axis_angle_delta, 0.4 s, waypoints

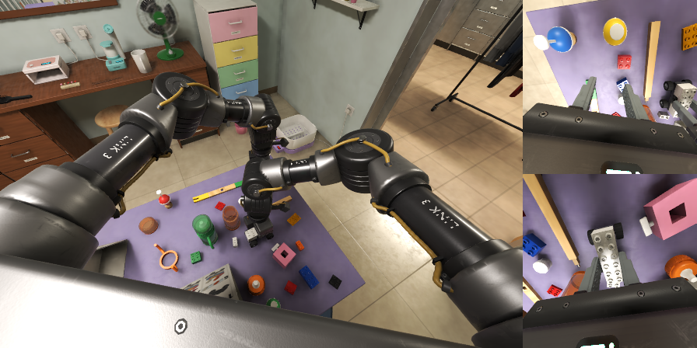R 395 66 63, 0 0 -100, -81 -58 0, 31. L 605 90 120, 0 0 -100, -96 -29 0, 46. Base. Camera 123 12 750, 60 10 -80, 16 -99 0

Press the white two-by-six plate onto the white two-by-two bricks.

right position: 0.3 -0.4 0.0; rotation: -0.10 0.07 0.99 0.5; gripper: 0.0
left position: 0.0 -0.1 -0.1
base: 0.0 0.0 0.0
